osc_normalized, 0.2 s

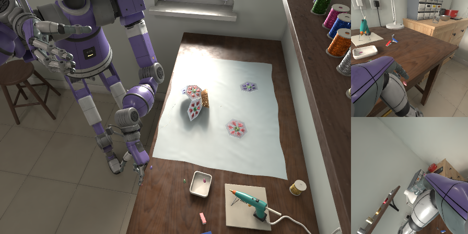R 474 -100 1309, 62 78 -10, 78 -62 2, 96, tips 15 -12 123, 21 106 124, 4 106 125, -13 107 122. L 548 -103 779, 17 -55 -82, -94 -34 4, 53, tips 15 -1 124, 15 -94 126, 6 -44 74, -10 -40 66. Camera 956 -173 1590, -52 36 -78, 57 82 -1

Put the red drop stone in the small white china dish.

[0.000, 0.000, 0.000, 0.000, 0.000, 0.000, -1.00, 0.000, 0.000, 0.000, 0.000, 0.000, 0.000, 0.000, 0.000, 0.000, 0.000, 0.000, 0.000, 0.009, 0.024, 0.034, 0.000, 0.000, 0.000, 0.07, 0.001, -0.040, 0.006, 0.000, 0.036, 0.007, 0.001, 0.001, -0.007, 0.000, 0.000, 0.000]
